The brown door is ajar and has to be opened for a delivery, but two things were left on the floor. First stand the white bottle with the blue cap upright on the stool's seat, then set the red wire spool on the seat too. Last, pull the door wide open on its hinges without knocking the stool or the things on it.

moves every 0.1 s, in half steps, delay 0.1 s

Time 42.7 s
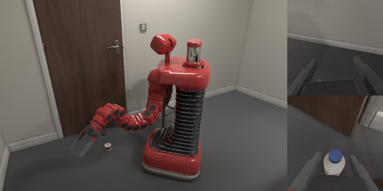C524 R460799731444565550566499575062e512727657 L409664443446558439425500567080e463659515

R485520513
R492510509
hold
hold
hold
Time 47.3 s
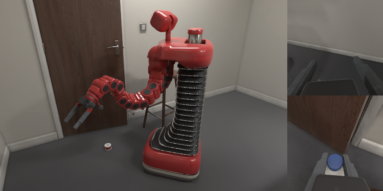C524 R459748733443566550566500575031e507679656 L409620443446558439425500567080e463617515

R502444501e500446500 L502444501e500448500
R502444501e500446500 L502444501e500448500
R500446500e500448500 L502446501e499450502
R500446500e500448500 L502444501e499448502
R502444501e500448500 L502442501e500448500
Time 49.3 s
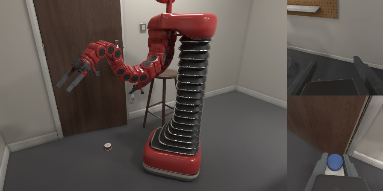C524 R459701733443565550566500575031e507632656 L409574443446558439425500567080e463570515

R503470499e502470501 L504470502e500472504
R501478498e500480500 L504478502e499482502
hold
L502492501
R502496501
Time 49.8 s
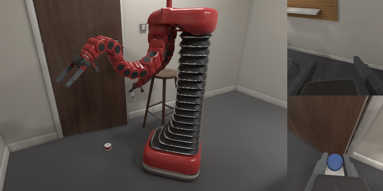C524 R459696733444565550566500575031e508626657 L409569443446558439425500567080e463564515

hold
hold
hold
R502492501 L504492502
R502480501e500484500 L504482502e499484502
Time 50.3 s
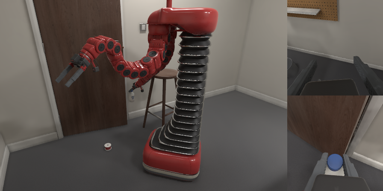C524 R459696733443565550566500575031e508626657 L409569443446558439425500567080e463564515

R502466501e500468500 L502464501e499468502
R502450501e500452500 L502448501e499452502
R502438501e496442498 L504436502e498442499
R502434501e494438498 L504432502e499440497
R502440501e496444498 L504438502e498444499
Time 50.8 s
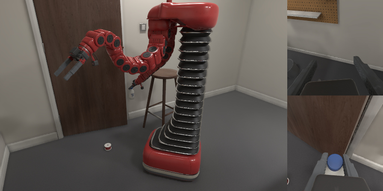C524 R459687733443565550566500575031e507618656 L409560443446558439425500566080e463556515

R502446501e500448500 L502446501e499448502
R502446501e500448500 L502446501e499448502
R502444501e500446500 L504442502e500446500
R502442501e500446500 L504440502e500446500
R502444501e500448500 L504444502e499448502
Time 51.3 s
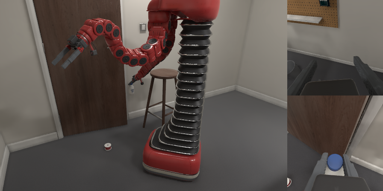C524 R459674733443565550566500575031e507606656 L409547443446558439425500567080e463544515

R502450501e501452503 L502450501e499452502
R502462501e505460504 L502460501e498462506
R502476501 L504474502e499474502
L504488502
hold
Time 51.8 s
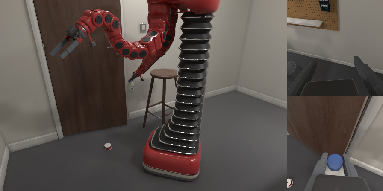C524 R459666733444565550566500575031e508596657 L409539443446558439425500566080e463534515

hold
hold
hold
R521506481
R542518459500502500500
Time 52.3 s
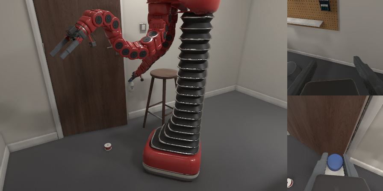C524 R459666733443565550566500575031e508596657 L409539443446558439425500567080e463534515

R567528435
R584532423
R603526418500496500500e581530420
R618516420500490500500e594526423
R620492434502482501500e602520442
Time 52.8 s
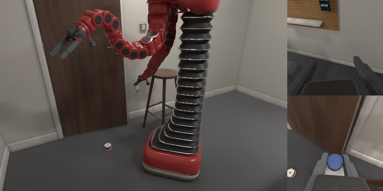C524 R477672717443566549565500576031e519601642 L409539442446558439425500567080e463534515

R614464458502474501500
R591430485502466501500
R567404512500460500500
R538382538500462500500
R513372556500466500500
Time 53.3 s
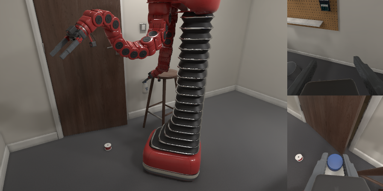C524 R498659711433566535546500589031e541603637 L409539442446558439425500567080e463533516

R492368573502472501500
R480370581501476503500e527486628
R477368588501484503500e548484636
R480370592501490503500e564478643
R495374596501498503500e571466642
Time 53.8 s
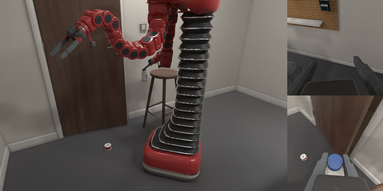C524 R495631727428566522529500596031e548600662 L409539443446558439425500567080e463534515

R514380598501504503500e578452636
R543392597501512503500e593442617
R570406594502520501500e609432591
R600428587502526501500e617432557
R621448577500528500500e602446527
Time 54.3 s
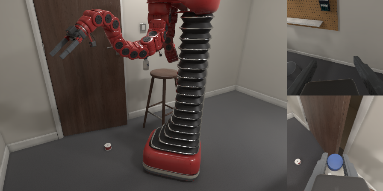C524 R502607748429565527536500593031e567589691 L409539443446558439425500567080e463533515

R638464569500530500500e583466504
R647480557500532500500e571480487 L502498501
R653494549500532500500
R656506544500530500500
R648520540501526498500
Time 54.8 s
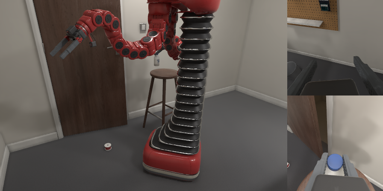C524 R534601762437565542556501583031e587581693 L409539443446558439425500567080e463534515

R635532537501522498500
R612544533501518498500
R589552530501514498500
R561556526
R536552522
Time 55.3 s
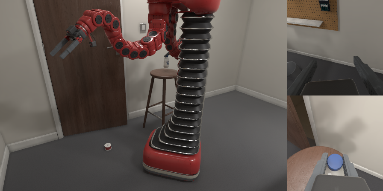C524 R560609770444565551567501574031e596582689 L409539443446558439425500567080e463534515

R518542514
R508534506
R502526501
R501516498
R501508498
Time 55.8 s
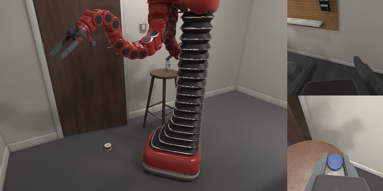C524 R564617773445565552568500573031e596585690 L409539443446558439425500567080e463534515

hold
hold
hold
R502498501
hold
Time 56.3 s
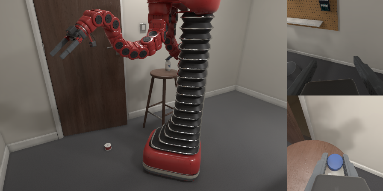C524 R563618773445565552568500573031e596585690 L409539443446558439425500567080e463534515

hold
hold
R502500501500500500540
R502500501500500500540
R503500499500500500540
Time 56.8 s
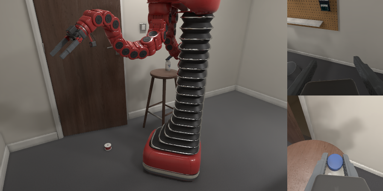C524 R563618773445565552568500573031e596585690 L409539443446558439425500567080e463534515

R503498499502500501535
hold
hold
hold
hold
R503496497498500499500
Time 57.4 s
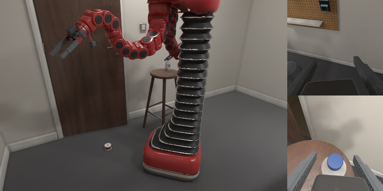C524 R564618773445565552568500573080e596585690 L409539443446558439425500567080e463534516

R511488490
R520474478
R530458467
R527448457501498503500
R514442447505494504500
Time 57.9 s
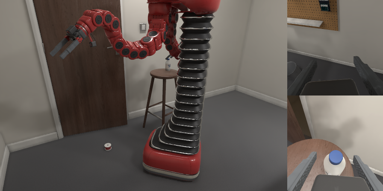C524 R566614770445566552568499573080e598583687 L409539443446558439425500567080e463534516

R487442440508490506500
R452454431509484508500
R420476428510480511500
R396502429512478512500
R382530429510478513500
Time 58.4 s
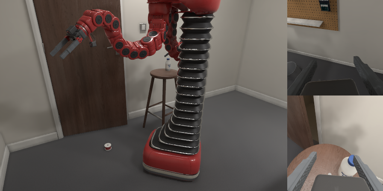C524 R559603754438560551562497579080e598583677 L409539443446558439425500567080e463534516

R375550432510480513500
R376564433506480511500
R376572433505482509500
R381574433505484509500e431534437
R382574431503484508500
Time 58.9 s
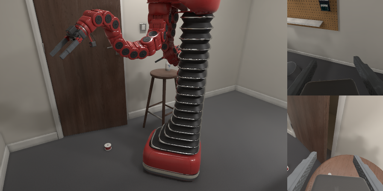C524 R531616739427552545550496586080e581594663 L409539443446558439425500567080e463534516

R381574427502486505500
R382572425503486503500
R383570423503488503500
R383570419503486503500
R385568417503486503500
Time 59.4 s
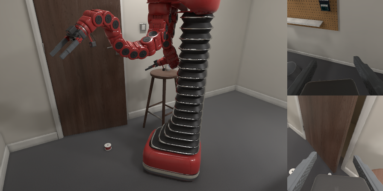C524 R504632723420547538540496591080e567600650 L409539443446558439425500567080e463534515

R386566416502488501500
R384562415503488499500e437520453
R381554411503488499500e430512454
R380548411501488498500e423504456
R376540409501488498500
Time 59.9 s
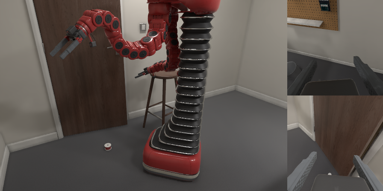C524 R477646705416546531531494595080e555605640 L409539443446558439425500567080e463534516

R375528411502488496500
R373520406501488494500
R374512404499488493500
R374502404497486492500e399456467
R372492403495484491500
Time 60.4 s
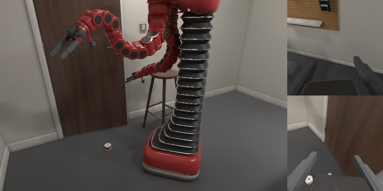C524 R449652686416549524524492597080e537602633 L409539443446558439425500567080e463534516

R374480404494482489500
R378470405492480488500
R386458411490476487500e410436502
R399452421490476487500e425446511
R423454432490480487500e444462513
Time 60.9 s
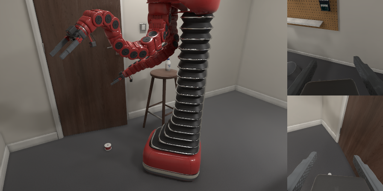C524 R421647665419557510509496599080e514589629 L409539443446558439425500567080e463534516

R445460452491486490500e461476514
R472476470e479490508
hold
hold
hold
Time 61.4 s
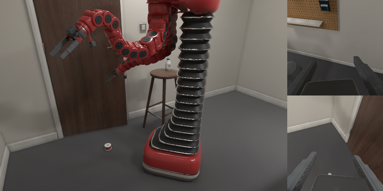C524 R412641657422562501502500600080e505583631 L409539443446558439425500567080e463534516

hold
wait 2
R502500501 L504500502
R502504501e499508502 L504504502e500510500
R502512501e499516502 L502512501e500516500
R503520499e498524499 L502520501e500524500
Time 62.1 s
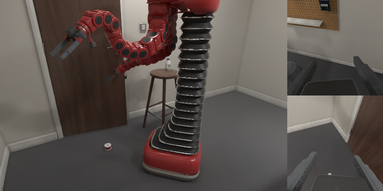C524 R412642657422562501501500600080e506584631 L409540443446558439425500567080e463534516

R503528499e498532499 L502528501e500532500
R502536501e498540499 L504534502e500540500
R502544501e497546501 L504542502e500546500
R502550501e498552504 L504548502e499552502
R502554501e500554504 L504552502e498554504
